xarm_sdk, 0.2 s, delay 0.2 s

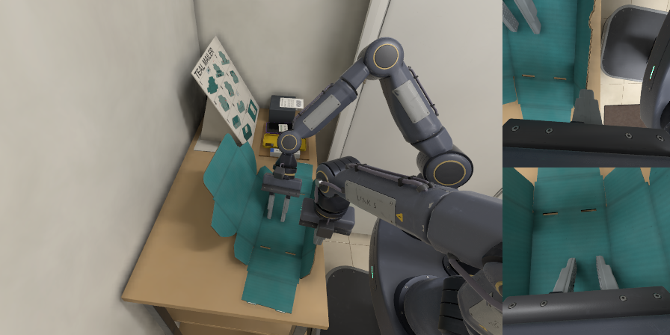R 468 3 18, -4 58 -81, 100 8 1, 30. L 343 90 94, 0 -1 -100, -100 -7 0, 0. Base. Camera 387 474 680, 23 -68 -70, -95 -33 0
right.set_servo_cartesian([468.3, 2.9, 18.1, 179.6, -35.7, 94.7])
right.set_gripper_position(231)
left.set_servo_cartesian([342.9, 89.6, 93.7, -179.8, -0.3, -85.8])
left.set_gripper_position(0)
base.move(0.0, 0.0, 0.0)

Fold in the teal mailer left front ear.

right.set_servo_cartesian([466.8, 2.8, 5.7, 179.6, -35.1, 94.8])
right.set_gripper_position(232)
left.set_servo_cartesian([309.0, 143.7, 58.8, -180.1, -0.1, -85.7])
base.move(-0.1, 0.0, 0.0)
